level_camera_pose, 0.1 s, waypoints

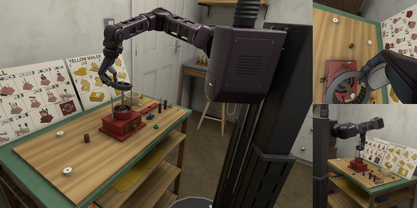R -175 278 761, 39 91 12, -88 41 -26, 4, tips 13 28 104, 18 43 106, 4 44 105, -11 42 102, -24 40 91. Base. Camera 523, 2 43 90, 100 -5 0
R456570440539591512412541474004t500500500i500500500m500500500r500500500l500500500 B500500500

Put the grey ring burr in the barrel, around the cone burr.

R456587440546588514416548474000t502522491i498487494m500494496r501498499
